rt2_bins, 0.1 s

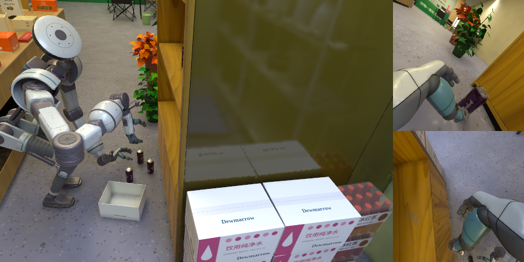R 651 -178 709, 55 47 -69, -25 -70 -67, 78, tips 21 9 153, 30 107 155, 6 108 155. L 484 338 109, 91 15 -40, 16 -99 -1, 81, tips 21 -7 153, 30 -109 154, 6 -109 155. Base. Camera 804 -1531 1657, 11 82 -56, 99 -8 7

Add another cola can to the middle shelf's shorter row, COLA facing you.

0 128 128 128 128 128 128 86 128 128 128 128 128 128 128 128 128 137 130 123 128 129 127 80 128 128 128 128 128 128 128 128 128 128 128 128
